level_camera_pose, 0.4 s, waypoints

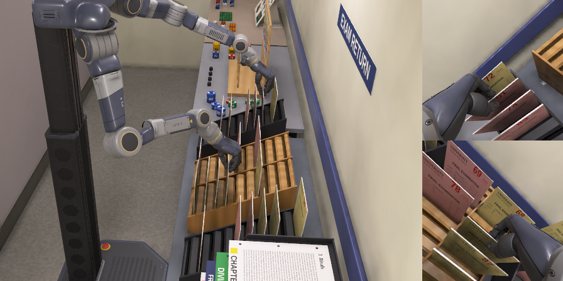R 94 1061 1533, 0 100 0, 100 0 10, 0, tips 15 39 124, 22 52 125, 4 51 123, -13 49 122, -28 49 109. L 255 997 2004, 0 100 0, -99 0 15, 0, tips 15 -38 125, 21 -53 126, 4 -52 125, -12 -51 122, -28 -53 110. Base. Camera 2014, 2 53 85, 100 -3 0
R524765633500600500600500510000t500500500i500500500m500500500r500500500l500500500 L564749751500600500401500515000t500500500i500500500m500500500r500500500l500500500 B500500500

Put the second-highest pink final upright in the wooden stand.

R524766634501600500600499509000t499510496i499493497m500498499r501498499 Lt501488496i499507497m501501498r500503499l501504499
